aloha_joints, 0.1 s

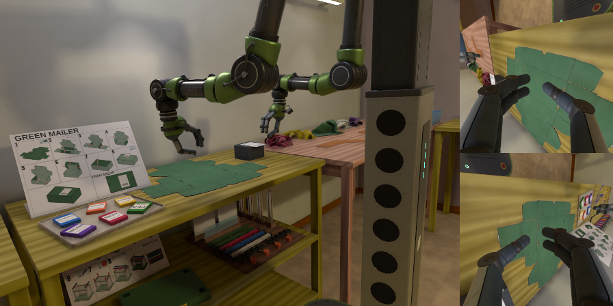R joints 14 -3 99 2 -95 -96, 445 -215 168, 9 66 -74, 10 74 67, 19, tips 0 -19 146, 12 17 146, -12 17 146. L joints 5 11 82 2 -93 -107, 511 167 168, -14 -66 -74, 16 72 -67, 19, tips 0 18 145, 12 -18 146, -12 -18 146. Torso joints 841. Base. Camera -279 914 373, 63 -75 -21, -77 -63 -7
[0.092, 0.191, 1.429, 0.037, -1.629, -1.874, 0.15, 0.000, 0.018, 0.145, 0.012, -0.018, 0.146, -0.012, -0.018, 0.146, 0.253, -0.057, 1.721, 0.037, -1.666, -1.680, 0.15, 0.000, -0.019, 0.146, 0.012, 0.017, 0.146, -0.012, 0.017, 0.146, 0.841, 0.000, 0.000, 0.000]

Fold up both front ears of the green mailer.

[0.091, 0.191, 1.429, 0.036, -1.629, -1.872, 0.15, 0.000, 0.019, 0.146, 0.012, -0.018, 0.147, -0.012, -0.018, 0.147, 0.254, -0.056, 1.719, 0.037, -1.665, -1.681, 0.15, 0.000, -0.019, 0.145, 0.012, 0.018, 0.146, -0.012, 0.018, 0.146, 0.841, 0.008, 0.051, -0.036]
